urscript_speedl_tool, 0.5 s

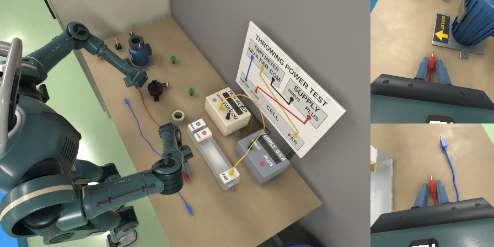R -8 1016 361, 33 70 -63, -89 0 -46, 21. L -285 1016 895, -32 70 63, 89 1 45, 21. Base. Camera 1031, -1 85 52, 100 1 0

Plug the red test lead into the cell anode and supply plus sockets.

speedl(in_tool([-0.001, 0.000, 0.001, 0.00, -0.01, 0.01]), a=5) # right
rq_move(255) # right
speedl(in_tool([0.001, 0.000, -0.001, 0.00, 0.00, 0.00]), a=5) # left
rq_move(255) # left
set_base([0.000, 0.000, 0.000])
